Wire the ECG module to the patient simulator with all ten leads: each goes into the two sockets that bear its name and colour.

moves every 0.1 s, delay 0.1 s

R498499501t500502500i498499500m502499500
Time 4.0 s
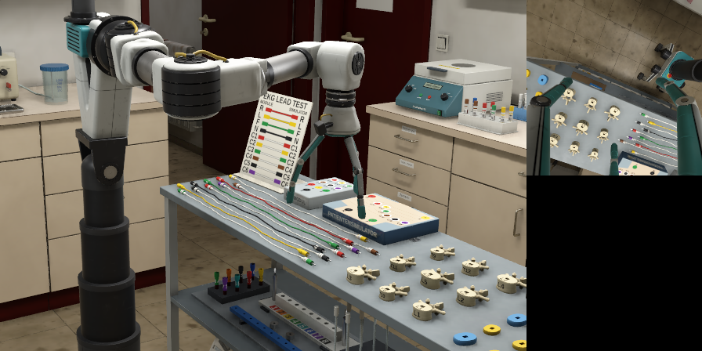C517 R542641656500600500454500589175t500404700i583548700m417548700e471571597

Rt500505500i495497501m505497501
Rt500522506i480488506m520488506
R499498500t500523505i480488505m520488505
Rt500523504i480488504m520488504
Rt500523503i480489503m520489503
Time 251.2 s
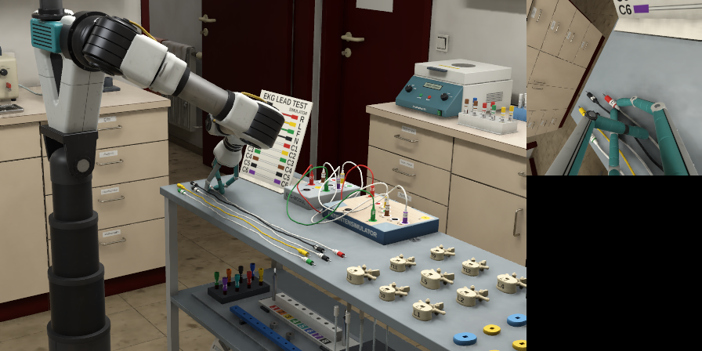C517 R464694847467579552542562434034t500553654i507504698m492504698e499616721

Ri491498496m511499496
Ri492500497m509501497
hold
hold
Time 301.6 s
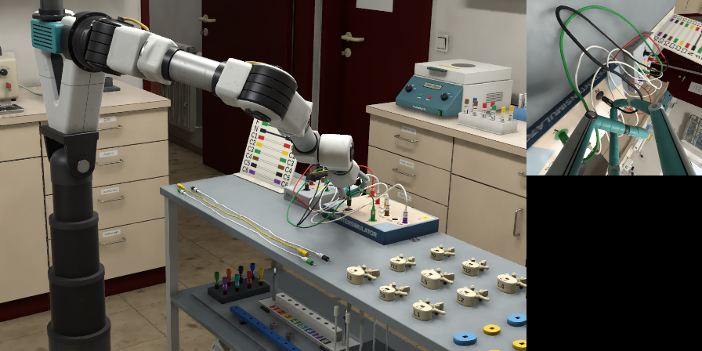C517 R561676776520561577532422554032t500553654i506501698m493504697e503584654

hold
hold
hold
R495504501
R495507500
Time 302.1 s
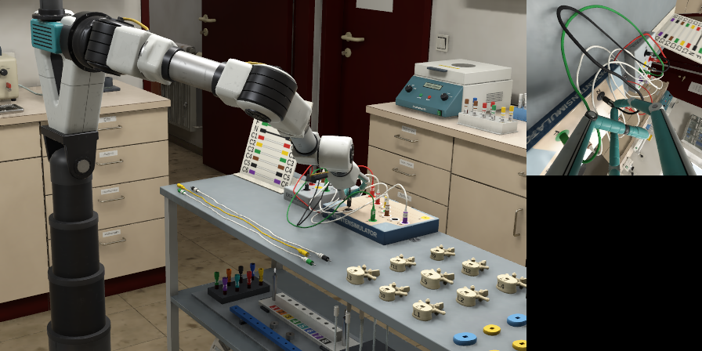C517 R562676776520561577532422553033t500553654i506502698m493504697e503584655

R495510499
R495512498
R495513499
R494515498
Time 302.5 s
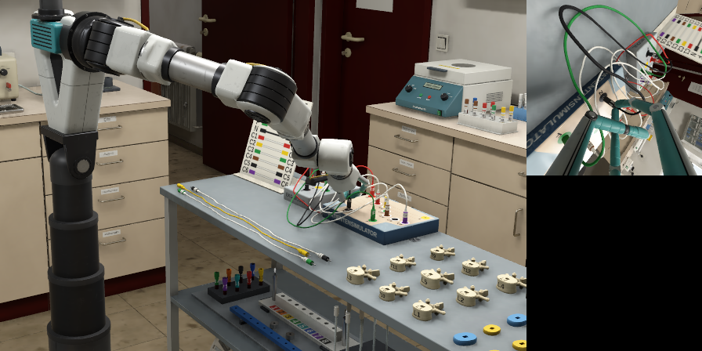C517 R561678775520560577532421553035t500553654i507506698m493507697e503585655

R494516498i488493495m509492496
R495517498i488490495m508490496
R495516497i490490496m507488496
Ri490494497m509491497
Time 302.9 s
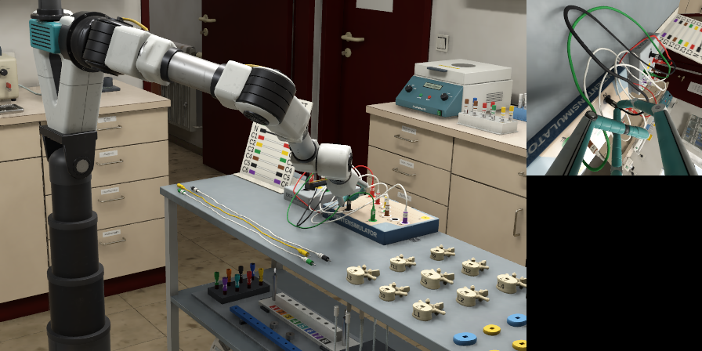C517 R561681775520559578531421552038t500553654i508508698m494510697e504585656

R495512497498501501500
R495509498
R496504501e501501500
R497498503e502497502
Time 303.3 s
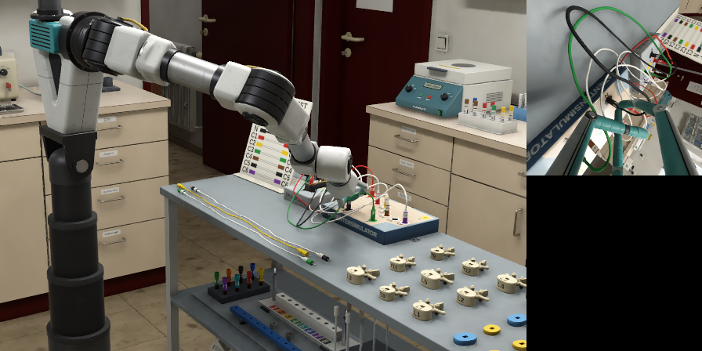C517 R561681774521559578532421552041t500553654i509511699m495513697e503587655

R497493506e502494501
R497491507e502494501
R496492505i490496497m509494497
Ri491499497m509498497
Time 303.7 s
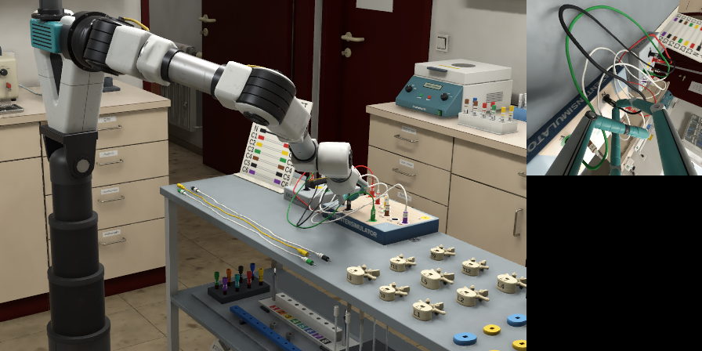C517 R561679775520561577533422553033t500553654i508503698m494504697e503585655

R496496503i492500498m509501497
hold
Ri493499498
Ri505503500m493504500
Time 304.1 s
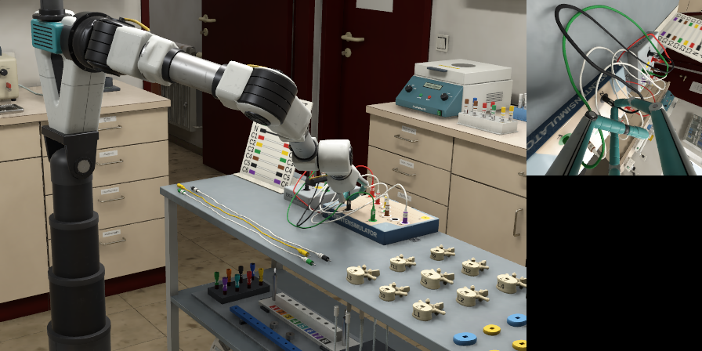C517 R561679776520561577533422553032t500553654i508502698m495504697e503585655

Ri507505499m493504499
Rm493504499
Ri503503500m496502501
Ri499501502m499500503
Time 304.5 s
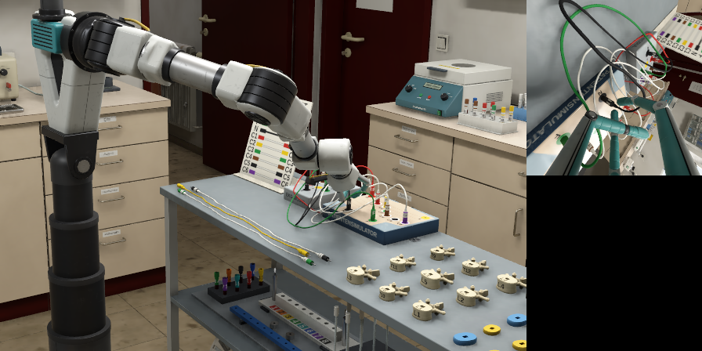C517 R561678776520561577533422553043t500553654i514506697m488508696e503585655

Ri498500502m502499503
Rm502498502
Ri498500500
Ri499500500
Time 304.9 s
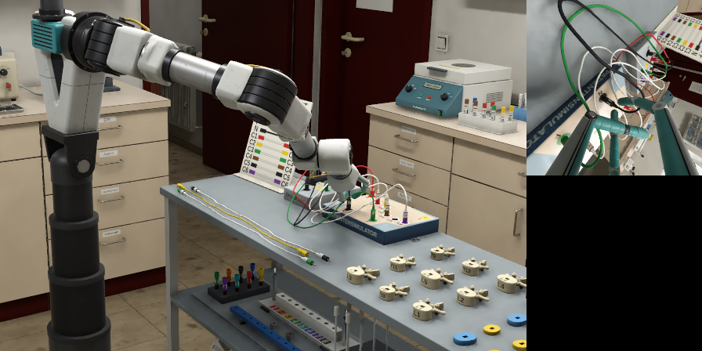C517 R561678776520561577533422553041t500553654i512507699m488506699e503585655

hold
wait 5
R494484498499501500500
R492468494498503501500
R487449491496506502500
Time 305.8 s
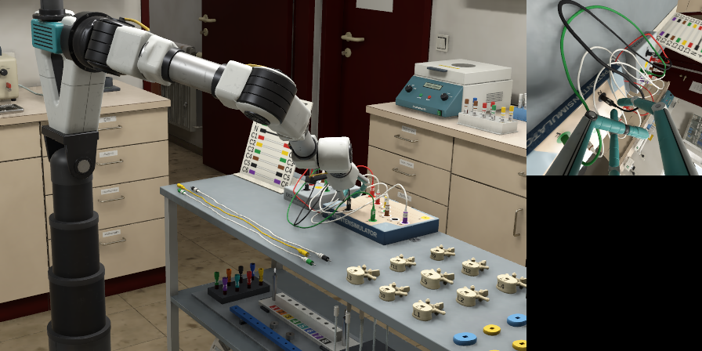C517 R561674775521562576534423554040t500553654i511507699m488506699e502584652

R480441492494509504500
R469451504492515509500
R460468518490520514500
R454484529489524518500
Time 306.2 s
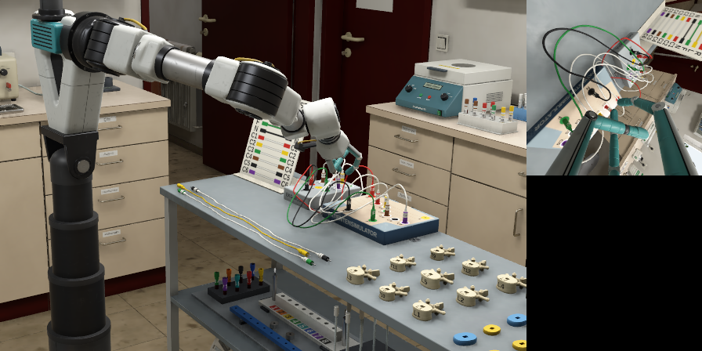C517 R552658775526571566550432554040t500553654i511507699m488506699e499581646

R452492533488526519500
R451495534487526519500e523507546
R451496533487526519500e524505555
R452496533487526519500e523502561
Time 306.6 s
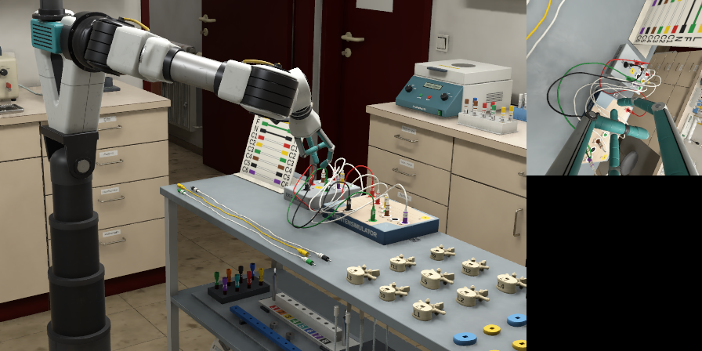C517 R535657785525585546578454542040t500553654i511507699m488506699e507584662

R453497533487526519500e520502564
R453497533487526519500e517500567
R453497533488526519500
R453498533488526519500
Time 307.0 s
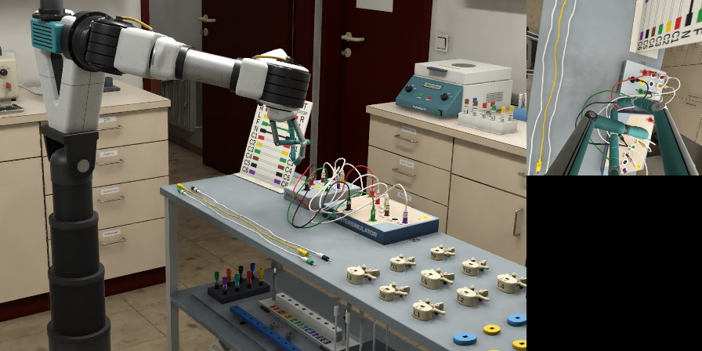C517 R519657795515595526596480518040t500553654i511507699m488506699e513584686

R453499533489526519500
R453502533491526520500
R452505533494526521500e496508544
R452510531498527521500e494515530
